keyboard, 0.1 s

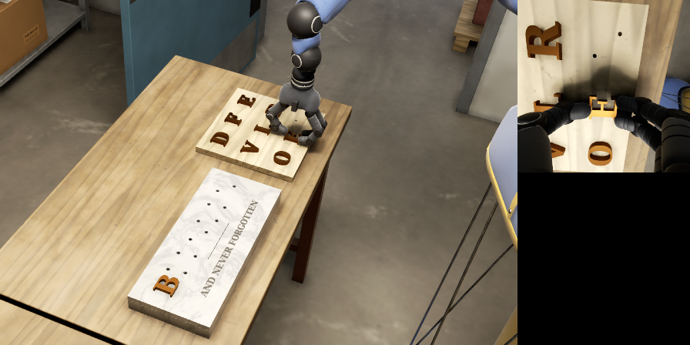R 191 1173 1397, 0 100 0, 94 0 -35, 35, tips 0 -30 159, 15 27 160, -15 27 160. Base. Camera 1182, 5 69 73, 100 -8 0

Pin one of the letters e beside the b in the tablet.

> r1 x15
